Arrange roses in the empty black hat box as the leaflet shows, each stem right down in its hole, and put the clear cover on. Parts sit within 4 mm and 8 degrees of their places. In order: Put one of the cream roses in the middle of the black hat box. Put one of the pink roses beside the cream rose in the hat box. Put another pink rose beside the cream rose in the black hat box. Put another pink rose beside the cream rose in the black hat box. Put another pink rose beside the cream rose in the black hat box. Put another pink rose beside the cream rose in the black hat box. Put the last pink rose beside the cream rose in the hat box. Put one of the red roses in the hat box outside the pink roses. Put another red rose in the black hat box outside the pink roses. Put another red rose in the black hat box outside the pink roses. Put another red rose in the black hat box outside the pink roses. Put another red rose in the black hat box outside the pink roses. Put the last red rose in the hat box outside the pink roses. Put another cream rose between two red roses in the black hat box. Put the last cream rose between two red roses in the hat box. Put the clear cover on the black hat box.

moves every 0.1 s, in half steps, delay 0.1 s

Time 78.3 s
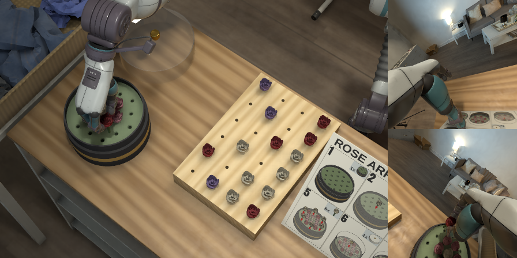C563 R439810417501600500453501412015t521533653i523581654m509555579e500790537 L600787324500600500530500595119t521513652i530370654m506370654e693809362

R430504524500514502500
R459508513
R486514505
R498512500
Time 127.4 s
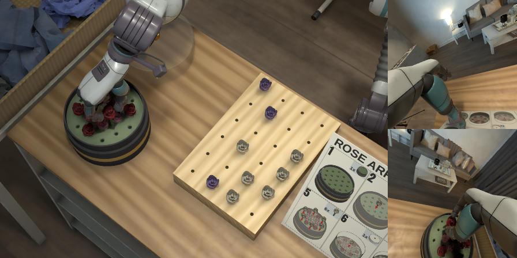C563 R446812421501600501412501453015t522534653i523582654m509556579e501795538 L600787324500600500530500595119t521513652i530370654m506370654e693809362

hold
R500500500500500502500
hold
hold
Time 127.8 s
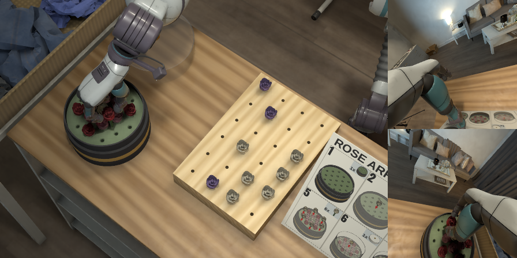C563 R446813421500600500412500453015t522534653i523582654m509556579e501795539 L600787324500600500530500595119t521513652i530370654m506370654e693809362

R504512498
R506526499
R504536498
R502540498
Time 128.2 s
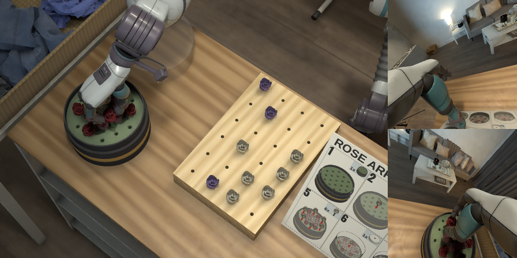C563 R447816421500600501412500453015t522534653i523582654m509556579e501798539 L600787324500600500530500595119t521513652i530370654m506370654e693809362

R500550498
R500560500
R500558502e503520508
R500546502
